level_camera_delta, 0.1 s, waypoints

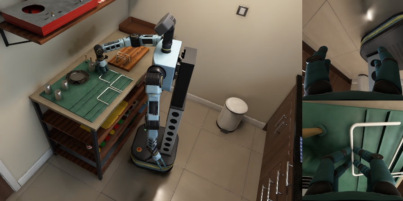R -287 1252 1502, 12 99 -6, 89 -14 -43, 0, tips 18 -9 130, 19 8 131, -19 8 131, -19 -8 131. L 215 1647 914, 32 95 -2, -53 19 82, 112, tips 19 66 131, 19 -66 131, -19 -66 131, -19 66 131. Base. Camera 2128, 7 72 69, 100 -10 0

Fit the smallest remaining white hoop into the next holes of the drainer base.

R500478500500500500499t500509495i500483491m500484492r500516492 L500500500501500500500 B500500500
